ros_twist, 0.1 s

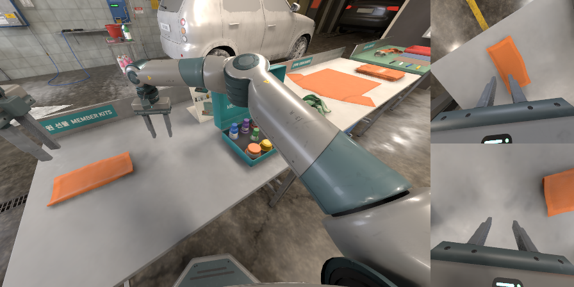R 646 170 924, 0 0 -100, 2 100 0, 60. L 468 434 1042, 0 0 -100, 99 10 0, 34. Base. Head -7 45. Camera 136 -7 1350, 70 -9 -71, -12 -99 0

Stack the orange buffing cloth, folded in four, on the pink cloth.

right_twist: {linear: {x: 0.000, y: 0.000, z: 0.000}, angular: {x: 0.00, y: 0.00, z: 0.00}}
right_gripper: {position: 0.060}
left_twist: {linear: {x: 0.000, y: 0.000, z: 0.000}, angular: {x: 0.00, y: 0.00, z: 0.00}}
left_gripper: {position: 0.034}
cmd_vel: {linear: {x: 0.000, y: 0.000}, angular: {z: 0.03}}
head: {pan: 0.00, tilt: 0.00}
